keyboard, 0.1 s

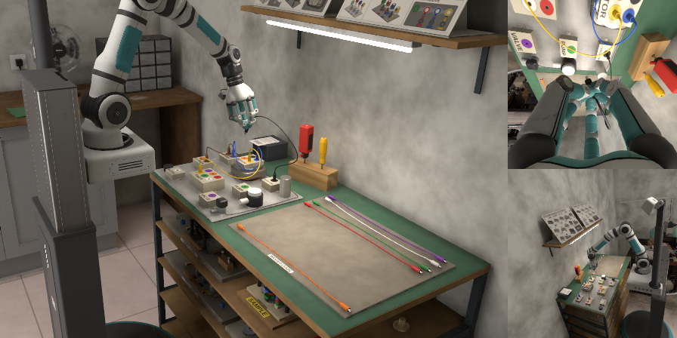R -10 555 1763, 29 95 -15, 93 -31 -18, 3, tips 0 -8 139, 9 -5 146, 8 6 143, -8 7 144, -9 -5 145. Base. Camera 817, 1 38 92, 100 -2 0

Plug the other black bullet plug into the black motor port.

> d3 f9 w23 k1 e5 l3 z28
